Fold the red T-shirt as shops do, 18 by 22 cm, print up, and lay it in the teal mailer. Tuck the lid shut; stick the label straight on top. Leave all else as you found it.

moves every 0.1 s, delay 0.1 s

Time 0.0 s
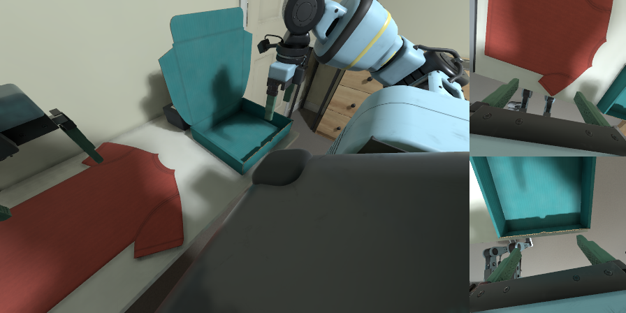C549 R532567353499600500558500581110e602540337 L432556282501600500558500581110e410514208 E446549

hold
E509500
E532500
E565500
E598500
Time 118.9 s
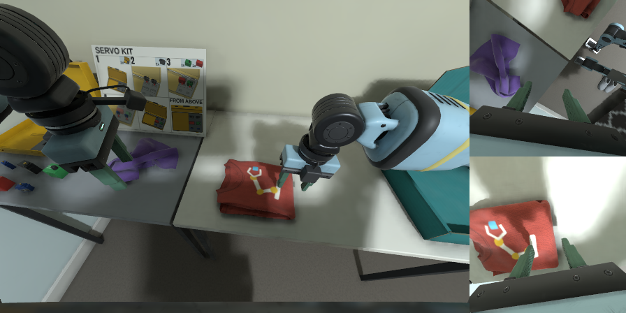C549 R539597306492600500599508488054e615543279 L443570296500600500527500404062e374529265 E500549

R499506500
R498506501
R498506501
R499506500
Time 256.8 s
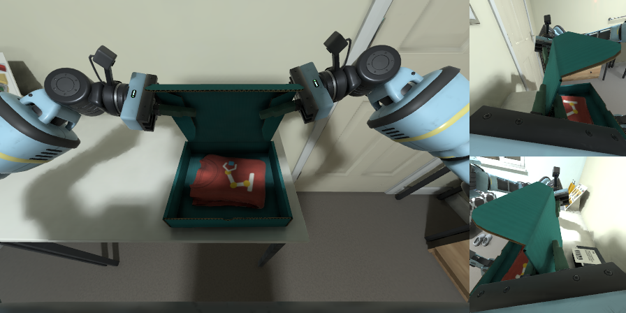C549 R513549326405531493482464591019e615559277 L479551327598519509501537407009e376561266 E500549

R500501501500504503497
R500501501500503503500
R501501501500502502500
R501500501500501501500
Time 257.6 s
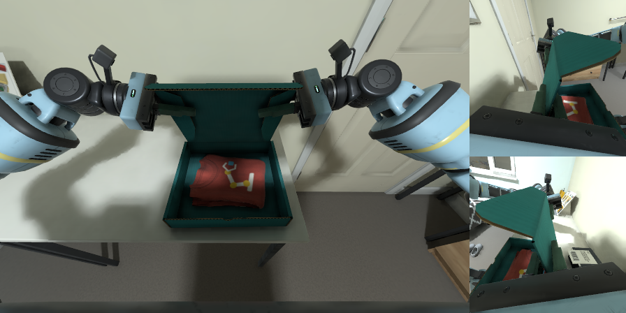C549 R513549327403523501492463593016e617562274 L479551327598519509502536407009e376561266 E500549

R501500500500500500496
hold
R501501500500501501493
R501500501499503501494
R501501500499503501500
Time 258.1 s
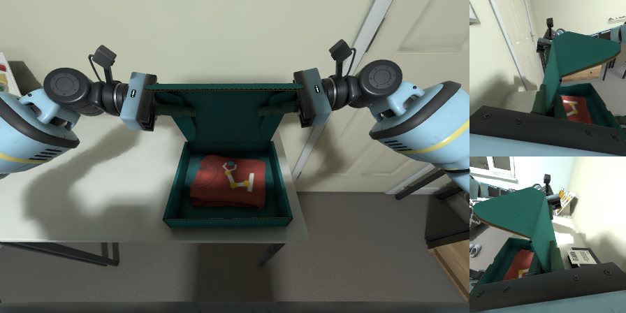C549 R513549327403522502493463593010e617562274 L479551327598519509501536407009e376561266 E500549

R501501500499502501500e504499497
R501501500499501501500e503498498
hold
hold
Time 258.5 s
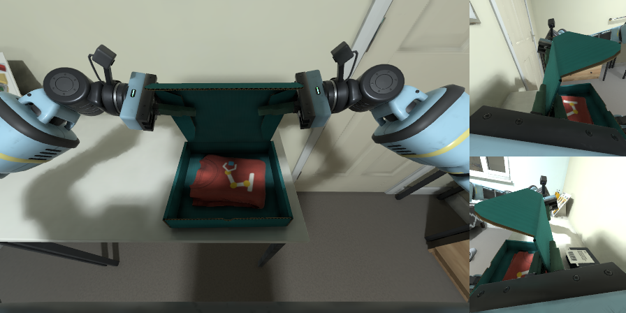C549 R513549328402520506498463593009e619562273 L479551327598519509502536407009e376561266 E500549

R501501500499500500495
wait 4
R501501500499499499505
R501501499499498499500
R501502499499497498510
R501502498500495496504
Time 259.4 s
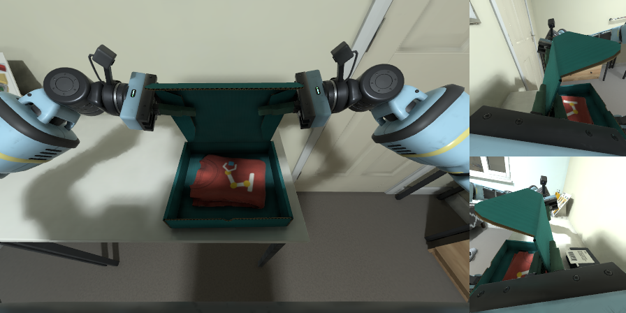C549 R513549327402521505497464593016e619562273 L479551327598519510502536407009e376561266 E500549

R500500498500495496503
R500501497499494496500
R500501497500493495515
R500501498500493495500
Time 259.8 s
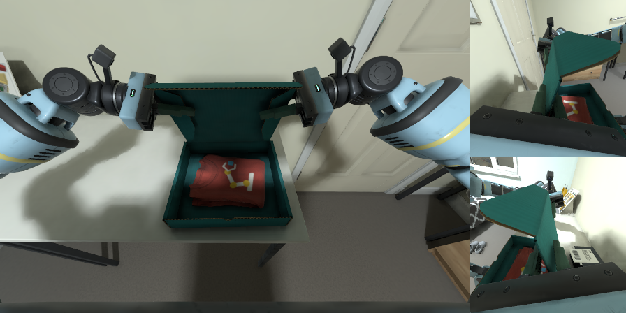C549 R513550327404527497487464592030e617560275 L479551327598519510502536407009e376561266 E500549

R500501498500492494507
R500501498501491494500
R500500498501491494508
R500500498501491493500
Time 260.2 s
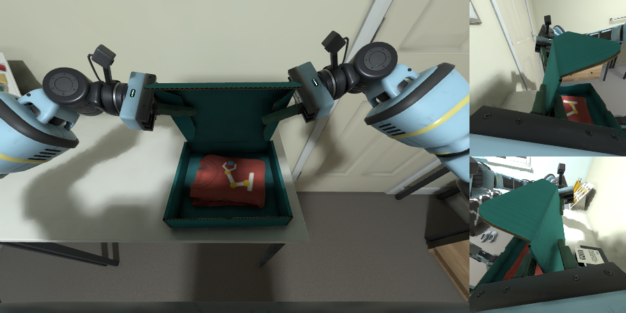C549 R513550326408535485473465590046e613558279 L479551327598519510502536407009e376561266 E500549

R500500498501490493510
R500500498501490493500
R499500498501491493511
R499500499501491493500e487488509
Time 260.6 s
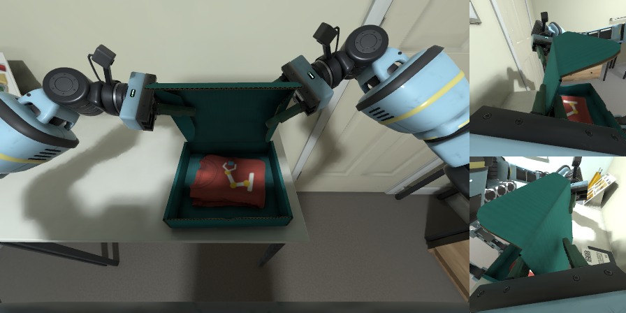C549 R513550325415545473456467584065e607554283 L479551327598519509502536407009e376561266 E500549

R500501499502491494510
R500500499502492494500
R501500498502492493511
R501500498502492494500
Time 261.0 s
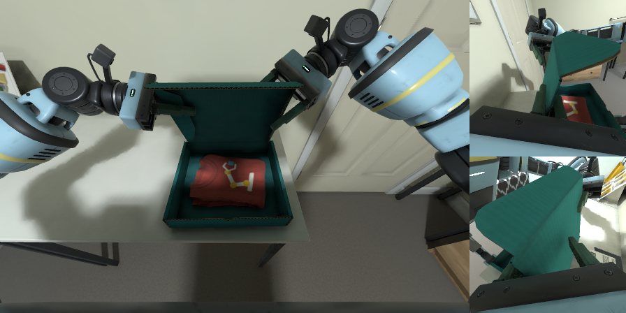C549 R513550324424554464443470576086e601549287 L479551327598519509502536407009e376561266 E500549

R502500499502493494511
R502501499502493494500
R503500498502493494505
R504500499502495495500
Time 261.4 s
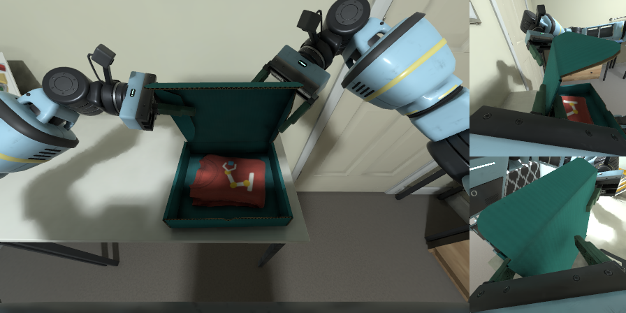C549 R514551323433561458432473568107e596545290 L479551327598519509502536407009e376561266 E500549

R506500499502497497503
R509500500502498498500
R510500501502499498500e505494498
R509500501
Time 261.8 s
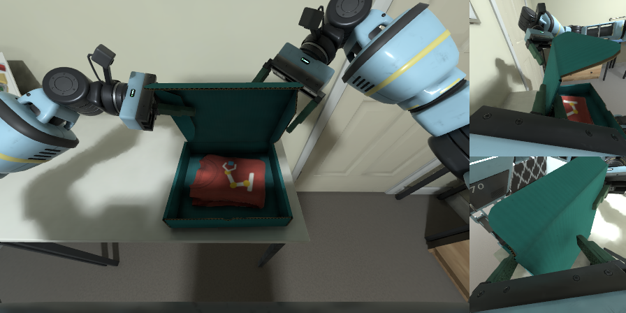C549 R517551323438566457428474564110e595543290 L479551327598519509502536407009e376561266 E500549

R508499501
R507499501
R505499501
R503500501
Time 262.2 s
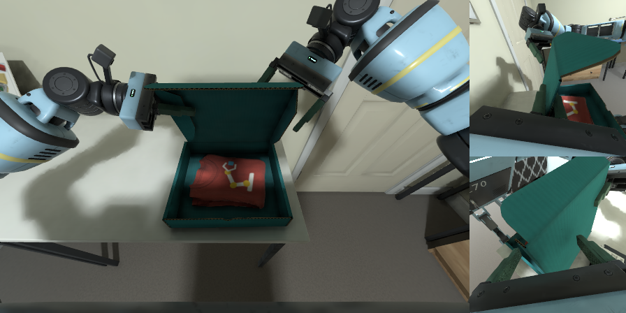C549 R521550324439567457428475564110e597542290 L479551327598519509502536407009e376561266 E500549

R502500501
hold
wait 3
R499500500
R498500500 L500500500501500500500
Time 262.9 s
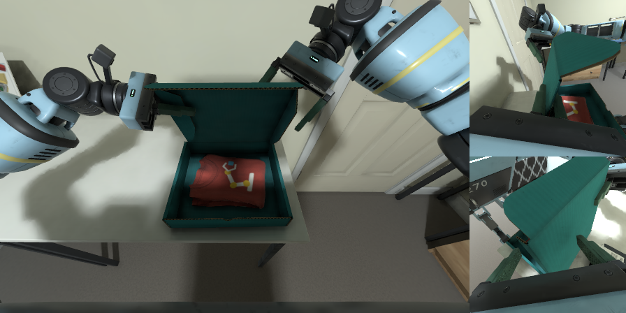C549 R521550324439566457428475564110e598542289 L479551327598519509502536407009e376561266 E500549

R496500499
R495500498501500500496 L500500499
R495501497 L500500499501500500500
R496501497500500500496 L500500499502500500500
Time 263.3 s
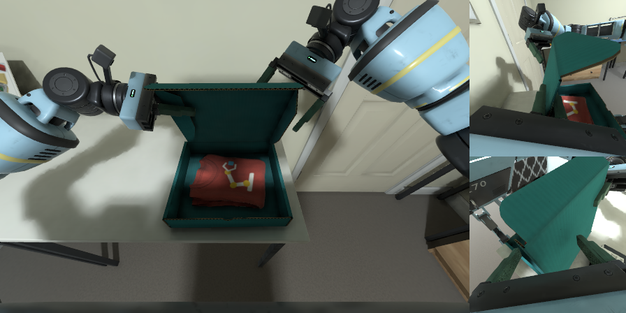C549 R520550324439567458428474564108e597542290 L479551327598519509502537407009e376561266 E500549

R497501497500500500500 L500500498
R496502496501499500500 L500501498
R497502495501500500497 L500501498502500500500e498498498
R498502495502500501500 L500501497503500500500e498499498
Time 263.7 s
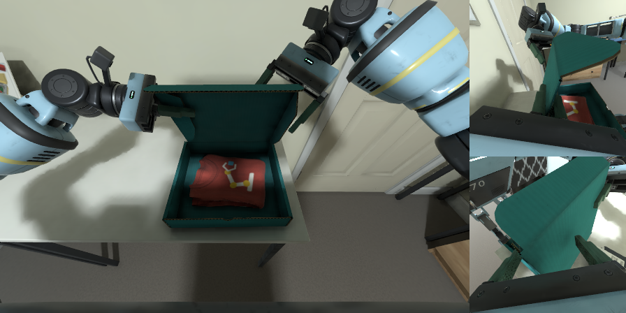C549 R518551322439567458427474563104e597543290 L479551326598519510502538408009e376561265 E500549

R499502496 L500501496503500500500e497500497
R499503496502499501500 L500502496504500500500e498501497
R499503495503499501497 L500502496504501500500
R499503495 L500502496504501500500
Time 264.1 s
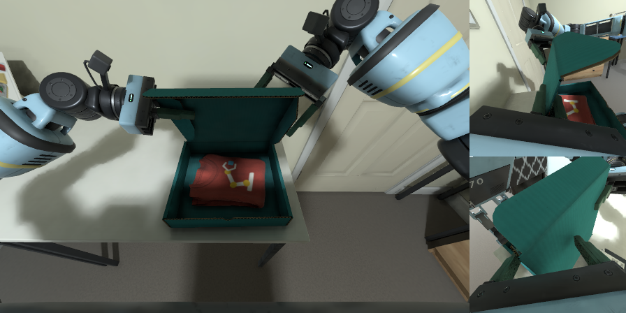C549 R517552320438567459427471562101e599544289 L479552325598519511502542409009e374561264 E500549

R499503496502500501500 L500503495503500500500
R499503496 L500502495503500500500
R500503495502500501500 L500502495503500500500
R500503495 L501502496503501500500
